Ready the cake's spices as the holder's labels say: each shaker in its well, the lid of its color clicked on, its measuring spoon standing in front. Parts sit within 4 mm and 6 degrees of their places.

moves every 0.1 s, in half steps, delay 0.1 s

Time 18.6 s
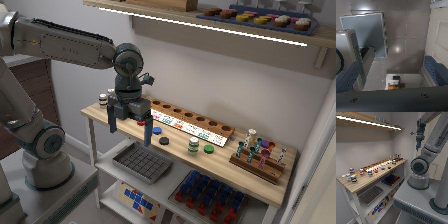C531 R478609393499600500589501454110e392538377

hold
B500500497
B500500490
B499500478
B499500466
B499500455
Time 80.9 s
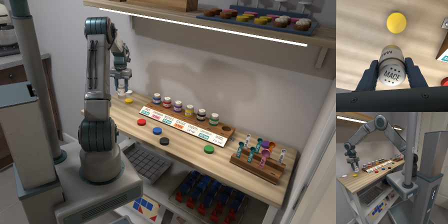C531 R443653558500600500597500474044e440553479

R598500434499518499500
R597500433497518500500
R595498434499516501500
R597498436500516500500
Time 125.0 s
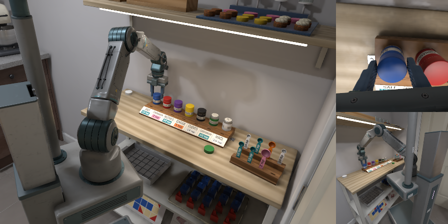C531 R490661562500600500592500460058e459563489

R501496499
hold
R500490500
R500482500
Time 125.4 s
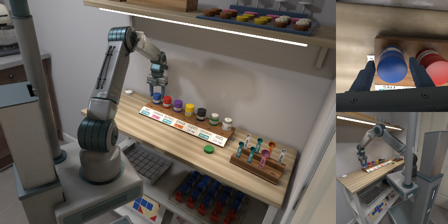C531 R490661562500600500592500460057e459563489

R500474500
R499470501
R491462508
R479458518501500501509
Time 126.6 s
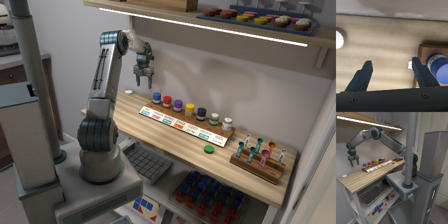C531 R468655581503600505591500459066e448570496

R426540567507500499500
R424538566507500499500
R430536560506500497500
R442532552506500497500
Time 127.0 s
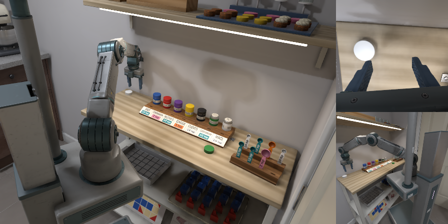C531 R453663594504600509591500459066e442583504

R460522536
R474512522
R487504510
hold
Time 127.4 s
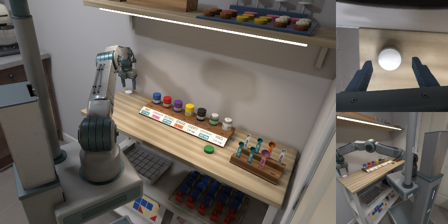C531 R444668602506599511591500459066e438595509

hold
hold
R500522500
R501542501
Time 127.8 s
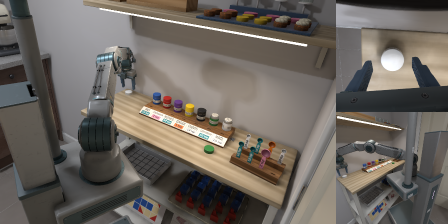C531 R444668603505599512591500459066e438596509

R501552499
R503538500
R501522499
R500510500
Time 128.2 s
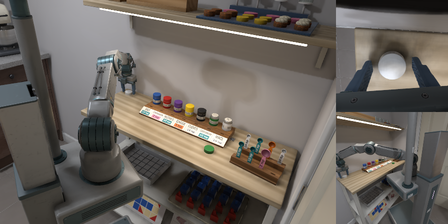C531 R444677603505599511591500459066e438599510

hold
R499498499500500500460
R500498500500500500460
R500498500500500500460
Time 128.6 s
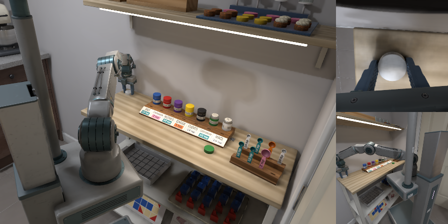C531 R444678603505599511591500459045e438600510

R501500499500500500490
R501498499500500500490
R500488500500500500490
R500474500
R503454497
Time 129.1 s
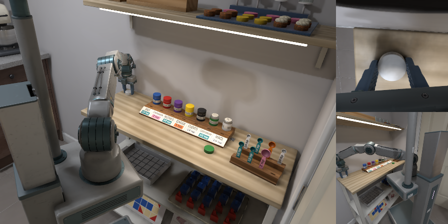C531 R444677603505599511591500459045e438600510

R509438494500502500500
R520426486500504500500
R533426476500504500500
R547436465500506500500
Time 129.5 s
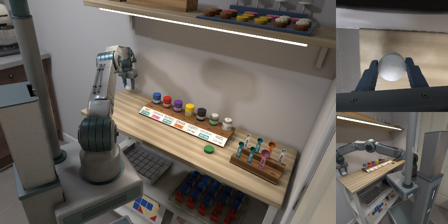C531 R445666602506599511591500458045e439593508

R560452455500506500500
R575468445500508500500e516428462
R588478436500508500500
R595484432500508500500
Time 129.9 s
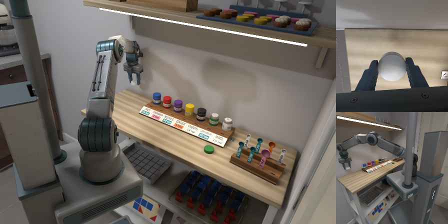C531 R457656593506599512589500454045e442578501

R597486430499508499500
R597486430499510499500
R595486429500510500500
R597484430500508500500
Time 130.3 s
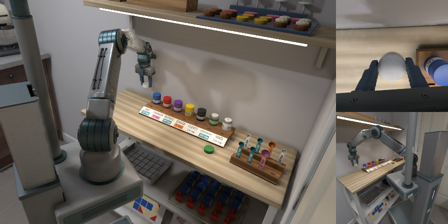C531 R476653580507599511586500449045e449566493

R597484430500508500500
R597486430497508500500
R595488429497508500500
R597488430500508500500
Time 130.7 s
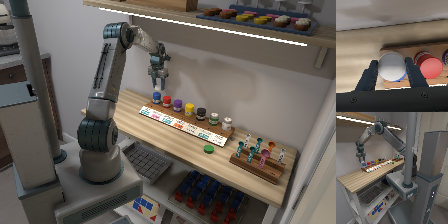C531 R495650566507599511583500444045e457559485

R594492430500510500500e533482473
R595494429500510500500e533486476
R597500430499508499500
R597502430500508500500
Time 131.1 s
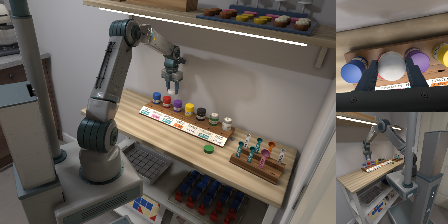C531 R515648552508599510579500439045e464555480

R597504430500508500500
R597506430500510500500
R597506430499510499500
R595508429499508499500
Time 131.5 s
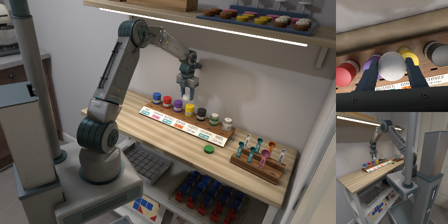C531 R534649538508599510575500434045e473554475

R595506429500508500500
R595506429500508500500
R597506430500508500500e550518488
R595508432500508500500
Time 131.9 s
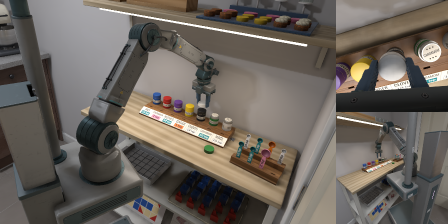C531 R554650524509599509571500430045e483556471

R595506431499508499500
R590506434499508499500
R578506443
R557504458
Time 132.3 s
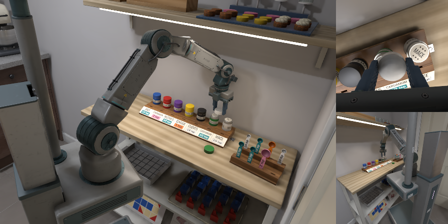C531 R573652510510599508567500426045e494561469

R536502473501502499500
R516500487
hold
hold
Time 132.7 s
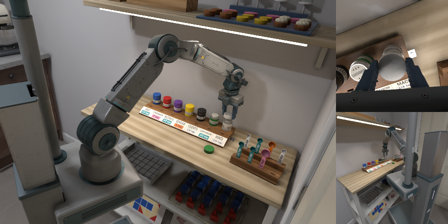C531 R581652504510599509566500425045e500563467

R500500500
hold
R500504500
R500512500
R500520500
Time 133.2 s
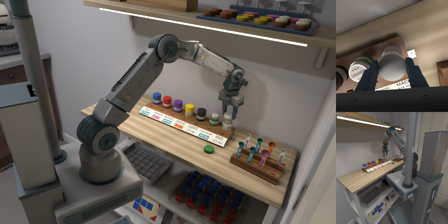C531 R581653504510599509566500425045e500563467

R501522499
R501522499
R500520500
R499520501
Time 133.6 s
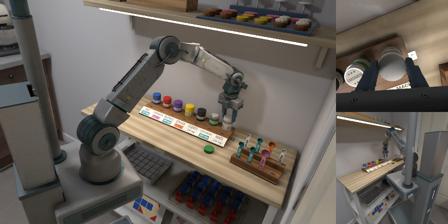C531 R582657504510599509566500425045e501565467

R499520501
R500520500
R500524500
R500528500
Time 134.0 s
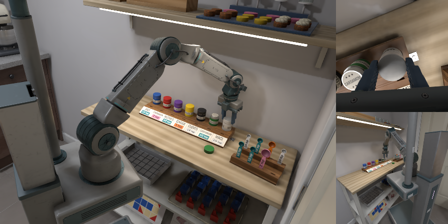C531 R582659504511599509566500425045e501566468

hold
R500526500497500503500
hold
hold
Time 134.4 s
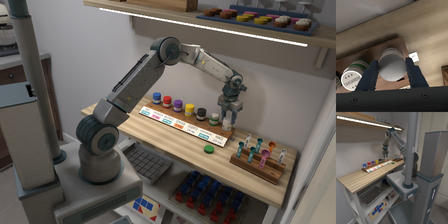C531 R582660504511599509566500425045e502566468

R500514500
R500504500499500501512
R500502500
hold
hold
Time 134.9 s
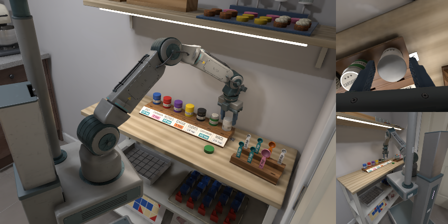C531 R582660504510599509566500425057e502566467

R499496501
R500492500
R500484500
R500478500
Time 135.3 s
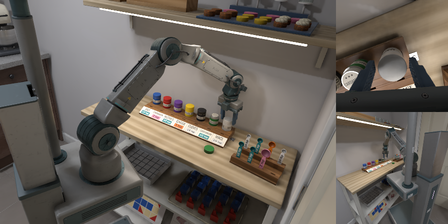C531 R582659504510599509566500425057e502566468

R499476499
R492474489499500501500
R483474477497500503509
R468490456497502503500e475470486
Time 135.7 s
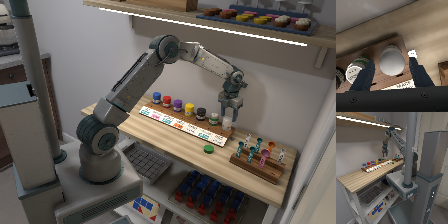C531 R581655503510599508566500425057e500564466

R452510435497504506500e470464481
R443528422496506507500
R440538416494506508500
R437544416493504507500
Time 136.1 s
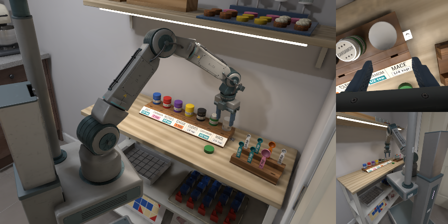C531 R573655492507600506564500423066e495557463

R437544416493504507500
R441540423493504507500
R451536433496504507500
R465526453497504506500
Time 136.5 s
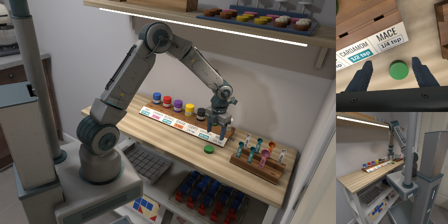C531 R560664475502600502562500422066e491552458

R479514470
R489506486
hold
hold
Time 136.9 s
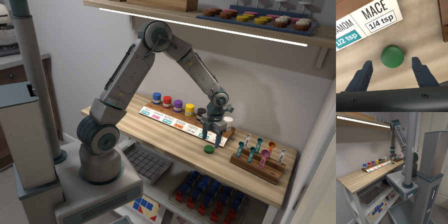C531 R555668468500600500561500420066e491550455

hold
R501518501
R503536500
R503548500
R501542499
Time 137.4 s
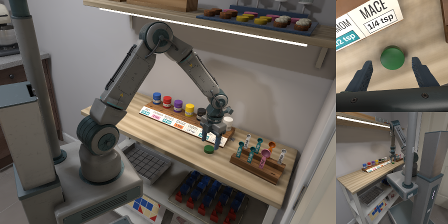C531 R555671468500600500561500420066e493552456

R499530501
R500518500
R500508500
hold
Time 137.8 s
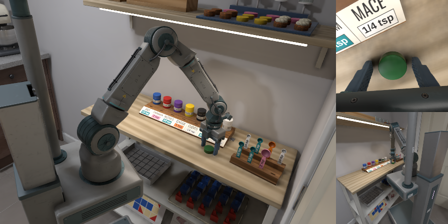C531 R555678468500600500561500420066e496555458

R500500500
R500500500500500500460
R500500500500500500460
R500500500500500500460
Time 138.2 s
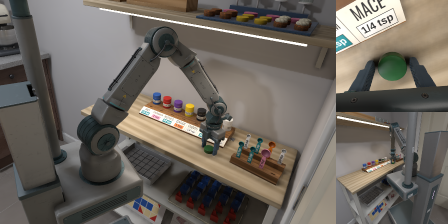C531 R555678468500600500561500420045e496555458

R500500500500500500490
R500494500500500500490
R500482500500500500490
R503466506
R504450518500498500500
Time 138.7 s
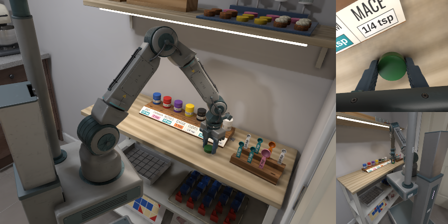C531 R555677468500600500561500420045e496554457

R510440541500494500500
R515434569500492500500
R522436588500492500500
R525438599500490500500e488514537
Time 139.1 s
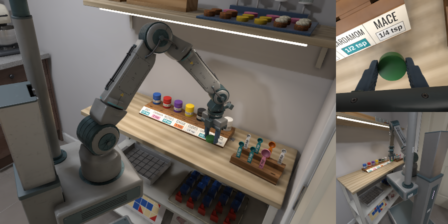C531 R557665476500600500563500422045e491552458

R525444602500490500500e497520540
R525450605500490500500
R525462602500492500500
R523480595500492500500
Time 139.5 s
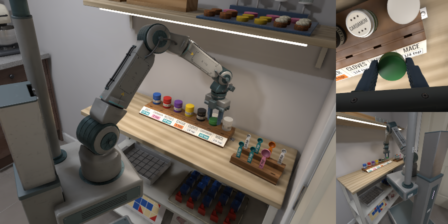C531 R562654496500600500568500427045e490555465

R518496578500494500500
R514508554
R507510530
hold
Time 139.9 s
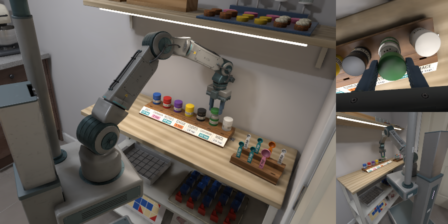C531 R566652512500600499571500430045e494563472

hold
hold
hold
R501508499
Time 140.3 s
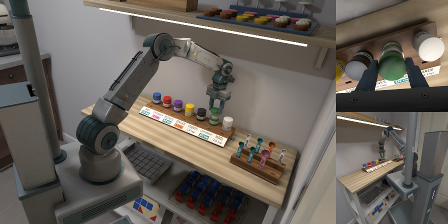C531 R566653514500600500571500430045e494564473

R504518499
R504524499
R501524499
R499520499
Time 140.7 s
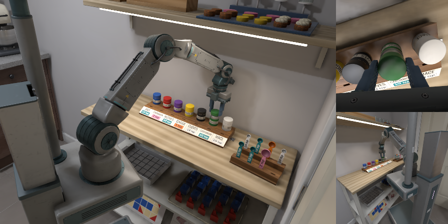C531 R567655514500600500571500430045e495565473

R500520500
R500520500
R500520500
R500520500
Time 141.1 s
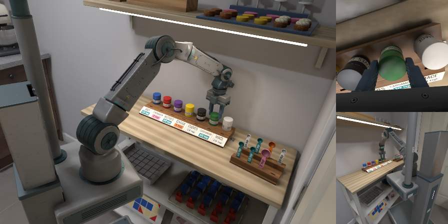C531 R567659514500600500571500430045e496566474

R500528500
hold
R500528500
hold
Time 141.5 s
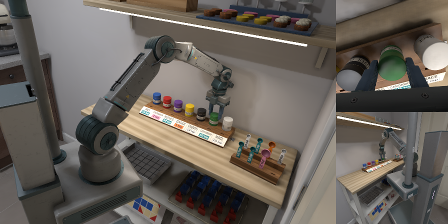C531 R566660513500600500571500430045e496566474

hold
R500514500
R500504500500500500512
R500502500
hold
R500498500
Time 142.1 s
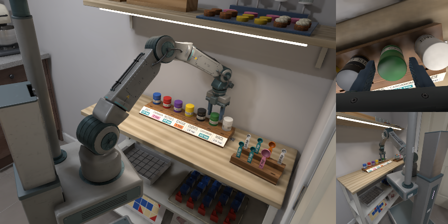C531 R566660513500600500571500430057e496566474

R500496500
R500492500
R500486500
R500480500
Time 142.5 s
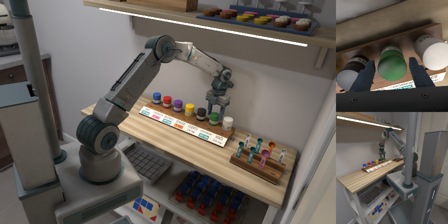C531 R566660514500600500571500430057e496566474

R501474499
R506468489500510500500
R514464475500522500472
R529468452500544500500
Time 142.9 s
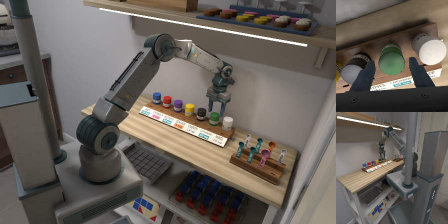C531 R567655513500600500570500428057e495564472

R543474432500564500500
R552486418500576500500
R552492416501580501500e521510490
R553498414500580500500
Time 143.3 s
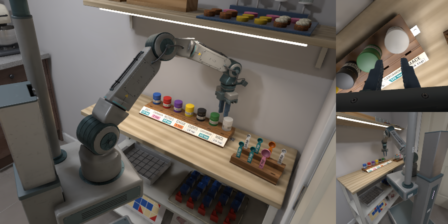C531 R574649501500600500537500407029e497563469

R553498414500580500500
R553498414500580500500
R554498413501580499500
R550500417501576499500
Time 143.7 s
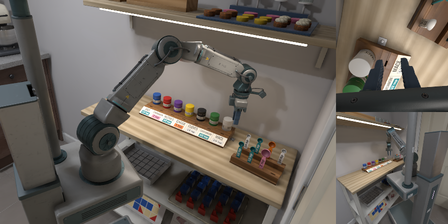C531 R585649484500600500481500402029e503566467

R546500424500568500500
R534498444500546500500
R523500463500522500500
R510498485
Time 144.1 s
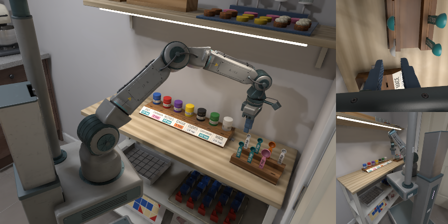C531 R595649469500600500439500421029e509570463

R503500494
R500500500499500499500
hold
R499500501500500500500
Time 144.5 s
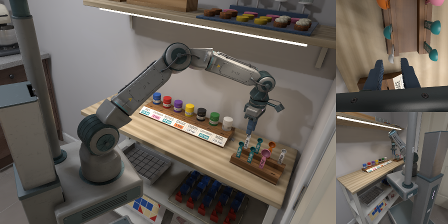C531 R596648467500600500437500422029e510570462

R500510500
R501524499500498500500
R503536497500496500500
R501540499
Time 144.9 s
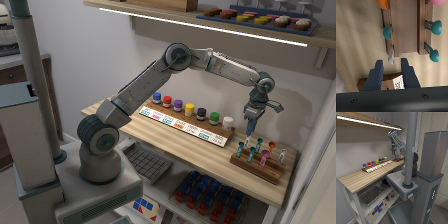C531 R596650467500600500437500422029e511571462

R500534500
R500522500
R500510500
hold
